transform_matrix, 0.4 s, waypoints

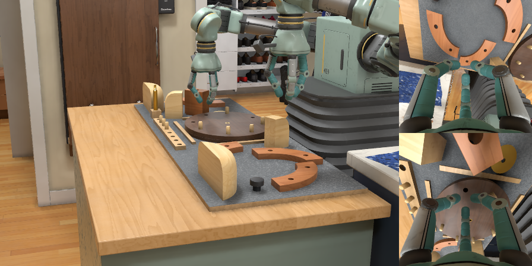R 489 -105 88, -1 0 -100, -94 35 1, 23, tips 0 -20 146, 17 10 146, -17 10 146. L 424 362 201, 0 -1 -100, 71 -71 0, 24, tips 0 20 147, 17 -10 147, -17 -9 147. Base. Camera 975 1565 479, -26 -93 -28, -96 27 0
right matrix: -0.353 -0.936 -0.006 0.489 -0.936 0.353 0.000 -0.105 0.002 0.005 -1.000 0.088; gripper: 0.023; thumb: 0.000 -0.020 0.146; index: 0.017 0.010 0.146; middle: -0.017 0.010 0.146
left matrix: 0.707 0.708 -0.002 0.424 0.708 -0.707 -0.005 0.362 -0.005 0.002 -1.000 0.201; gripper: 0.024; thumb: 0.000 0.020 0.147; index: 0.017 -0.010 0.147; middle: -0.017 -0.009 0.147
base: 0.000 0.000 0.000

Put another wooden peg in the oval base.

right matrix: -0.015 -1.000 0.006 0.634 -1.000 0.015 0.002 -0.097 -0.002 -0.006 -1.000 0.074; thumb: 0.000 -0.019 0.146
left matrix: 0.707 0.708 -0.002 0.423 0.708 -0.707 -0.005 0.363 -0.005 0.002 -1.000 0.201; middle: -0.017 -0.010 0.147
base: 0.000 0.000 -0.001
